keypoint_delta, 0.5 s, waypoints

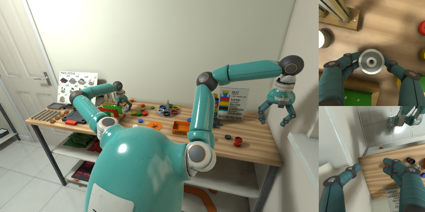R 446 432 589, 0 100 0, -89 0 45, 52, tips 0 -35 146, 12 34 147, -12 34 147. L -320 685 1204, 4 97 25, 99 0 -15, 49, tips 0 34 145, 12 -32 146, -12 -33 146. Base. Camera 708, -3 49 87, 100 6 0

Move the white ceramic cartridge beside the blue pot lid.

R500500500504500498496500502t500500500i500500500m500500500 L507470498485500501515500498t500484496i500511497m500511497 B500500500
